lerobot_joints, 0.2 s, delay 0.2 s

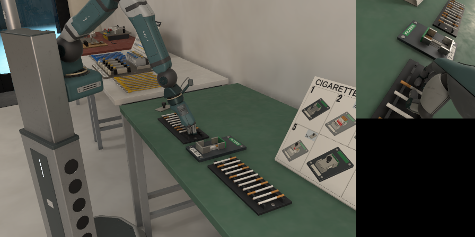R joints 69 45 116 1 55, 266 -445 17, 44 24 -87, -39 -82 -42, 4, tips 17 33 106, 18 61 108, 6 43 75. Torso joints 744. Base. Camera -686 -1253 590, 68 62 -38, 66 -75 -6
{"j1.pos": 69.3, "j2.pos": 44.6, "j3.pos": 115.6, "j4.pos": 1.0, "j5.pos": 55.0, "grip.pos": 5, "thumb_x.pos": 17.4, "thumb_y.pos": 32.7, "thumb_z.pos": 106.3, "index_x.pos": 18.0, "index_y.pos": 61.1, "index_z.pos": 108.1, "middle_x.pos": 6.3, "middle_y.pos": 43.3, "middle_z.pos": 74.6, "t1.pos": 743.6, "forward.pos": 0.0, "left.pos": 0.0, "turn_left.pos": 0.0}

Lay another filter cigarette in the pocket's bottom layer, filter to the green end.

{"j1.pos": 69.3, "j2.pos": 44.8, "j3.pos": 115.5, "j4.pos": 0.8, "j5.pos": 55.1, "grip.pos": 0, "thumb_x.pos": 17.4, "thumb_y.pos": 37.7, "thumb_z.pos": 106.3, "index_x.pos": 18.0, "index_y.pos": 55.8, "index_z.pos": 108.0, "middle_x.pos": 6.2, "middle_y.pos": 43.2, "middle_z.pos": 74.5, "t1.pos": 743.6, "forward.pos": 0.0, "left.pos": 0.0, "turn_left.pos": 0.0}
